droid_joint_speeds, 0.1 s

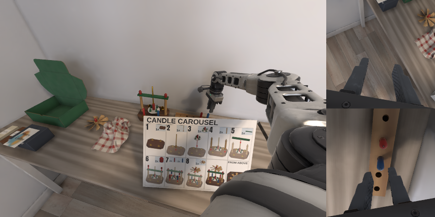R joints 77 70 -97 47 -80 74 -85, 410 -629 113, 0 0 -100, 87 -50 0, 26. L joints 114 74 -72 130 93 -98 -124, 379 279 432, 56 0 -83, 0 -100 0, 40. Torso joints 473. Base. Head -36 37. Camera 110 -51 560, 64 -47 -61, -59 -81 0

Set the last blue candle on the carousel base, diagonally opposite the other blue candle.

[-0.26, -0.13, 0.01, -0.21, 0.14, -0.21, -0.11, 0.77, 0.00, 0.01, 0.01, 0.01, 0.01, 0.00, 0.00, 0.64, 0.000, 0.000, 0.000, 0.00, 0.00, 0.00]
